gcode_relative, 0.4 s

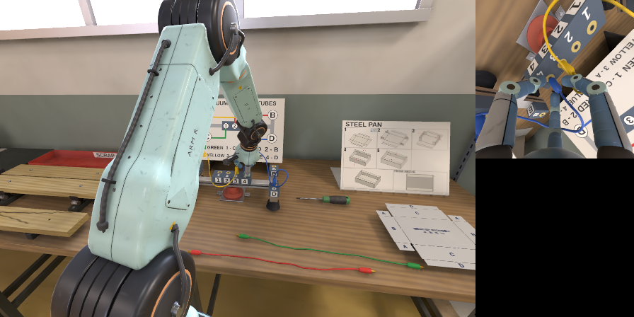R 597 -70 137, 46 14 -88, 86 16 48, 28, tips 0 -24 148, 19 10 147, -18 11 147. Base. Camera -146 -159 578, 87 14 -47, 14 -99 -3

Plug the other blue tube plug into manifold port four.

G91 G1 X3.8 Y1.2 Z5.0 A-3.6 B13.6 C-6.1 S27.3
